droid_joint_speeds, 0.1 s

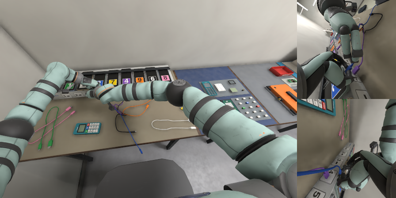R joints 85 5 -83 64 35 -38 16, 565 212 847, 72 3 -70, 1 100 5, 17, tips 14 19 90, 14 60 91, 6 36 62. L joints 57 40 -29 57 120 -92 -56, 603 217 824, 14 -9 -99, 2 100 -9, 3, tips 16 -28 90, 16 -48 91, 5 -38 53. Torso joints 217. Base. Head -9 46. Camera 153 -10 1329, 57 -10 -82, -15 -99 2

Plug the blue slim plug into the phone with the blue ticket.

[-0.01, -0.24, -0.10, -0.56, 0.01, 0.39, -0.21, 0.85, 0.000, 0.000, 0.000, 0.000, 0.000, 0.000, 0.000, 0.000, 0.000, 0.00, 0.00, 0.00, -0.01, 0.00, 0.00, 0.00, 1.00, 0.000, -0.010, 0.000, 0.000, 0.010, 0.000, 0.000, 0.000, 0.000, 0.000, 0.000, 0.000, 0.00, 0.00, 0.00]
